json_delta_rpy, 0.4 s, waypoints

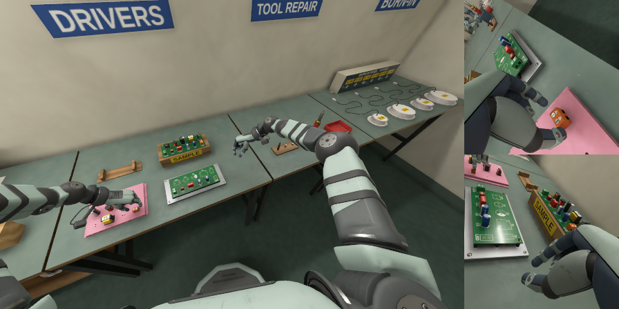R 599 -106 107, -32 30 -90, 48 87 12, 4, tips 13 27 104, 13 51 106, 6 37 62, -9 34 55. L 434 344 43, 1 0 -100, -25 97 0, 21, tips 12 -16 104, 13 -62 106, 5 -36 62, -8 -34 55. Base. Camera 132 -10 651, 65 -10 -75, -14 -99 0

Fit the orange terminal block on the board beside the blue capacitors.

{"right": {"position": {"x": 0.1, "y": 0.0, "z": -0.1}, "thumb": {"thumb_x": 0.1, "thumb_y": -0.2, "thumb_z": 0.0}, "index": {"index_x": 0.0, "index_y": 0.1, "index_z": 0.0}, "middle": {"middle_x": 0.0, "middle_y": -0.6, "middle_z": -0.3}, "ring": {"ring_x": 0.0, "ring_y": 0.0, "ring_z": 0.1}}, "left": {"position": {"x": 0.6, "y": 0.4, "z": -16.1}, "grip": 0.12, "thumb": {"thumb_x": 0.1, "thumb_y": -7.3, "thumb_z": 0.0}, "index": {"index_x": 0.1, "index_y": 10.0, "index_z": 0.1}, "middle": {"middle_x": -0.1, "middle_y": -0.1, "middle_z": 0.2}, "ring": {"ring_x": 0.0, "ring_y": 0.0, "ring_z": 0.1}}, "base": {"forward": 0.1, "left": 0.0, "turn_left": 0.0}}
